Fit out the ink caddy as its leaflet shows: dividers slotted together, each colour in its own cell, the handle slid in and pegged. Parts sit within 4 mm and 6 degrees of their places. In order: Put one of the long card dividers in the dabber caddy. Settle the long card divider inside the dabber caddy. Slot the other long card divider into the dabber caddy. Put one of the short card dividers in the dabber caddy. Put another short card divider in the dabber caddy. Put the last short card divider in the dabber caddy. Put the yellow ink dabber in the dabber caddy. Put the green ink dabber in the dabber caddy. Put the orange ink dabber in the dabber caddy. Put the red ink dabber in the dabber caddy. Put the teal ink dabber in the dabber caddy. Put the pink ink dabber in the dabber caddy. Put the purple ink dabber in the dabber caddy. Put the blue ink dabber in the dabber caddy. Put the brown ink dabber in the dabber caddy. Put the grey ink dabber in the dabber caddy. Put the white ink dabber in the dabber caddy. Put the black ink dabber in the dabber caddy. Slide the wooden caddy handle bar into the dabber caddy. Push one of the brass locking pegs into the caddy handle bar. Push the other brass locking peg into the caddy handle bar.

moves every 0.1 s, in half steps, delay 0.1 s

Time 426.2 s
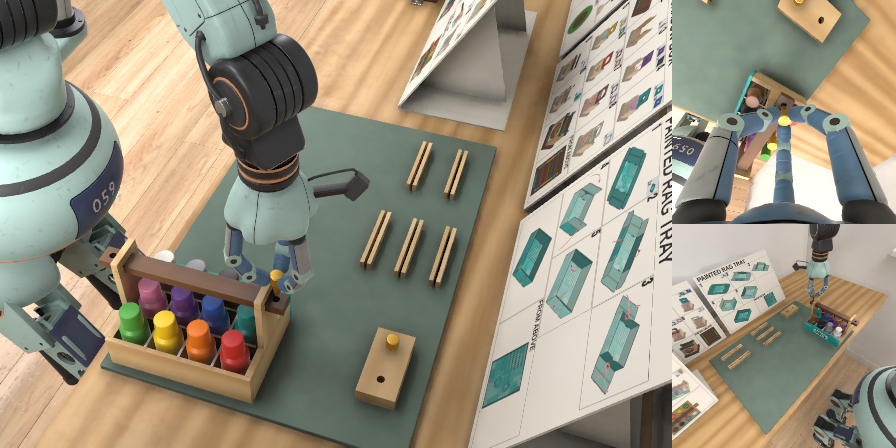C545 R486659389500600500470500405012t500486646i512507646m488507646e438542436

hold
R499502499
R497506500499500499500
R496510501
R496510501
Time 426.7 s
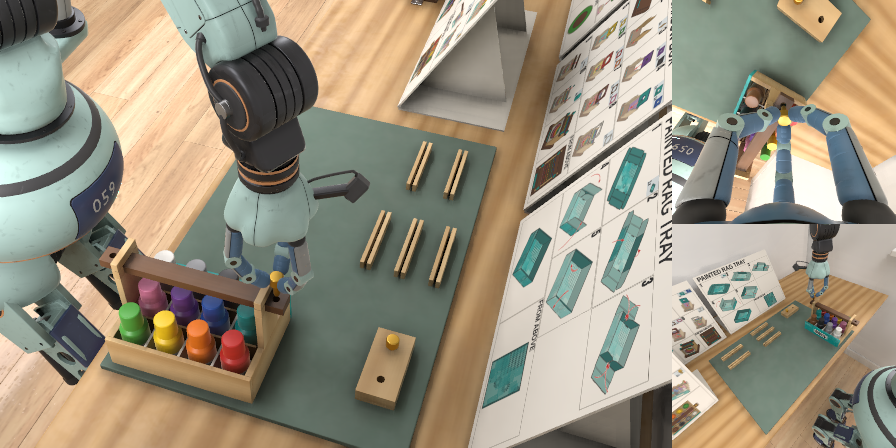C545 R486660389501600500470500405012t500486646i512507646m488507646e438542436

R499510501
R500510500499500501500
R500512500
R500512500
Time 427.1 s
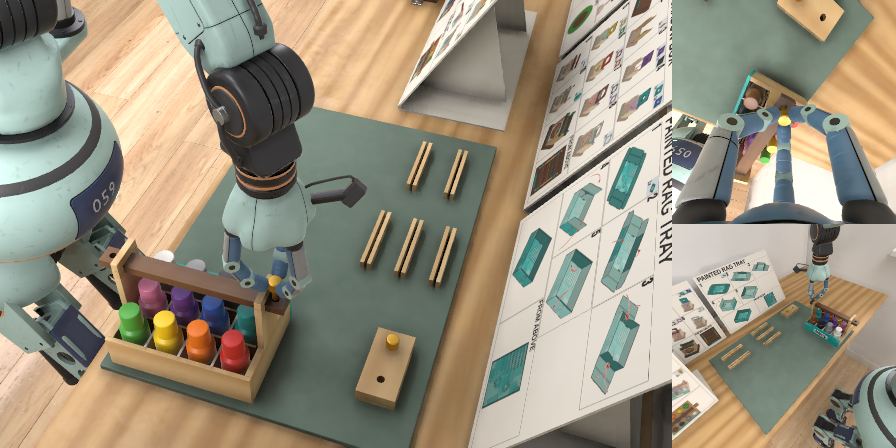C545 R485663389500600499470499405012t500486646i512507646m488507646e439543435

R501508499t500503499i497498499m504498498
Rt500501500i500500501m501500500
R500500500t500498500i502501500m498501500
Rt500497500i502502500m497502500
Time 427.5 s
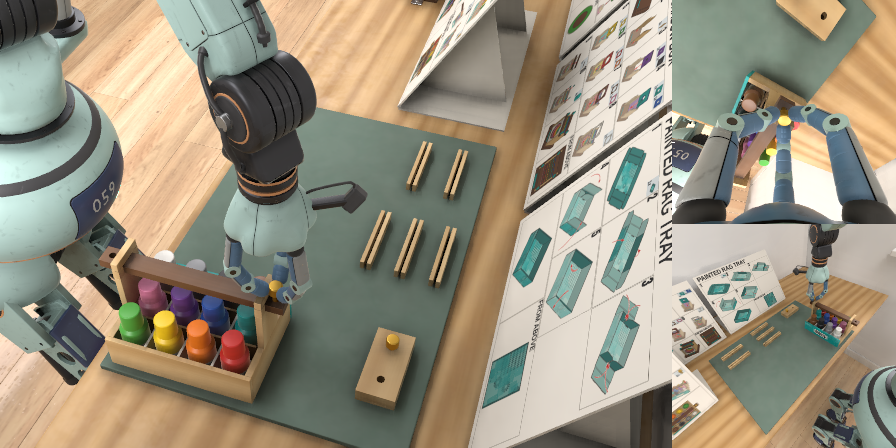C545 R485664389500600499470499405013t500486647i514508647m487507646e439544435

Ri502501499
hold
Ri500500499
hold
R500498500
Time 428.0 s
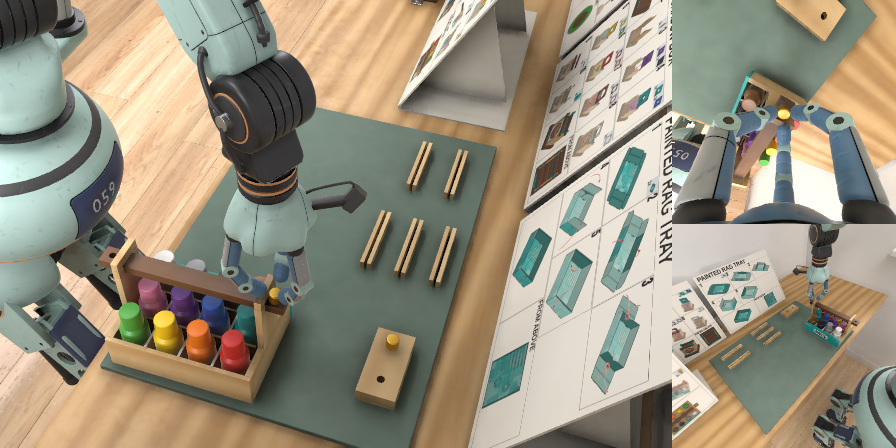C545 R485664389500600499470499405018t500483647i515509645m485508646e439544435

R503488500
R513478502t500496500i504502501m496502500
R544478503t500495500
R575486504501498501500i504502501m497502500
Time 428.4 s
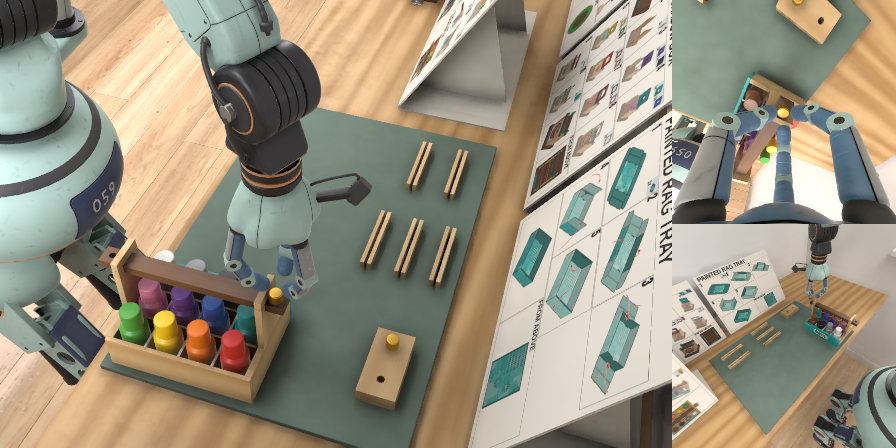C545 R489660389500600499470499405024t500480647i517510646m483510646e440544436

R593494503
R597502505501498499500
R595512505m499501500
R589526504501498499500
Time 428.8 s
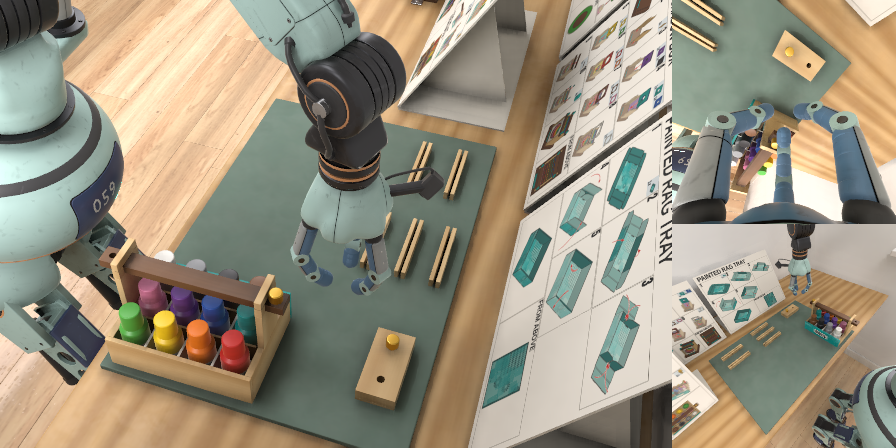C545 R510660390500600500472499404028t500478647i519511646m481511646e451552433

R568554502
R544580503499498499500
R520590501499496499500
R504586502
